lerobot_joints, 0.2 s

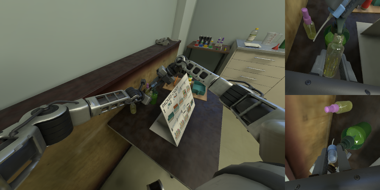R joints 58 46 -47 67 -83 73 -149, 582 -266 168, 28 60 -75, -30 -69 -66, 20. L joints 73 -10 -100 52 -116 26 14, 550 -217 92, 43 -62 -65, -86 -50 -9, 29. Torso joints 397. Base. Head -19 41. Camera 117 -27 529, 71 -25 -66, -33 -95 0
{"right_j1.pos": 57.8, "right_j2.pos": 46.2, "right_j3.pos": -47.3, "right_j4.pos": 66.7, "right_j5.pos": -82.8, "right_j6.pos": 73.3, "right_j7.pos": -148.7, "right_grip.pos": 18, "left_j1.pos": 72.5, "left_j2.pos": -9.7, "left_j3.pos": -100.2, "left_j4.pos": 52.0, "left_j5.pos": -115.8, "left_j6.pos": 26.2, "left_j7.pos": 14.1, "left_grip.pos": 26, "t1.pos": 397.3, "forward.pos": 0.0, "left.pos": 0.0, "turn_left.pos": 0.0, "pan.pos": -19.0, "tilt.pos": 41.3}

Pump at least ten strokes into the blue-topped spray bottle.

{"right_j1.pos": 59.4, "right_j2.pos": 46.3, "right_j3.pos": -47.7, "right_j4.pos": 67.3, "right_j5.pos": -83.4, "right_j6.pos": 75.0, "right_j7.pos": -146.7, "right_grip.pos": 0, "left_j1.pos": 72.6, "left_j2.pos": -9.8, "left_j3.pos": -100.1, "left_j4.pos": 52.0, "left_j5.pos": -115.6, "left_j6.pos": 26.2, "left_j7.pos": 13.9, "left_grip.pos": 0, "t1.pos": 396.5, "forward.pos": 0.0, "left.pos": 0.0, "turn_left.pos": 0.0, "pan.pos": -19.0, "tilt.pos": 41.3}
